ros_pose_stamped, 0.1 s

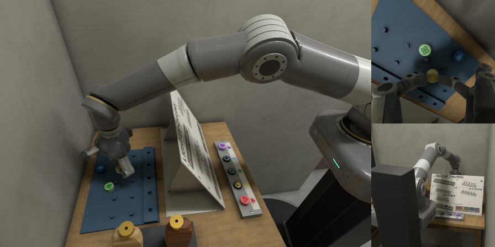R 793 22 873, 4 -4 -100, 73 -68 5, 22, tips 0 -25 158, 30 110 169, 0 21 160, -30 110 169. Base. Camera 559 452 1451, 2 -77 -64, -100 -6 4
pose: {position: {x: 0.7931, y: 0.0215, z: 0.8731}, orientation: {x: 0.917, y: 0.399, z: 0.010, w: 0.024}}
gripper: {position: 0.0222}
thumb: {thumb_x: 0.0000, thumb_y: -0.0246, thumb_z: 0.1579}
index: {index_x: 0.0303, index_y: 0.1102, index_z: 0.1687}
middle: {middle_x: 0.0000, middle_y: 0.0209, middle_z: 0.1602}
ring: {ring_x: -0.0303, ring_y: 0.1097, ring_z: 0.1691}
base: {forward: 0.0000, left: 0.0000, turn_left: 0.000}

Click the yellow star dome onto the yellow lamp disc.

pose: {position: {x: 0.7932, y: 0.0215, z: 0.8732}, orientation: {x: 0.916, y: 0.399, z: 0.009, w: 0.024}}
gripper: {position: 0.0076}
thumb: {thumb_x: 0.0000, thumb_y: -0.0171, thumb_z: 0.1549}
index: {index_x: 0.0303, index_y: 0.1106, index_z: 0.1679}
middle: {middle_x: 0.0000, middle_y: 0.0098, middle_z: 0.1552}
ring: {ring_x: -0.0303, ring_y: 0.1105, ring_z: 0.1678}
base: {forward: -0.0002, left: 0.0000, turn_left: 0.000}
